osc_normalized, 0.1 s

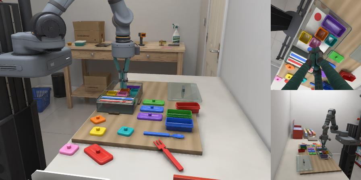R 414 122 92, 0 1 -100, 24 97 1, 2. Base. Camera 644 -830 409, -17 93 -33, 98 18 0

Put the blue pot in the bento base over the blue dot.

[0.096, -0.087, 0.030, -0.006, 0.004, 0.024, 1.00, 0.000, 0.000, 0.000]
